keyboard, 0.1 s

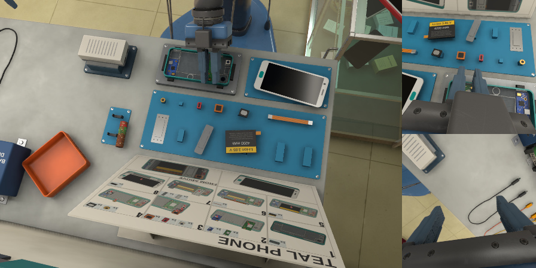R -499 573 421, 1 100 -10, -63 -7 -78, 94. L -46 721 333, -2 68 -74, -96 18 19, 16. Base. Camera 1620, -9 96 26, 100 9 0

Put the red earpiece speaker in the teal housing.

L> a8 f2 s14 i1 j3
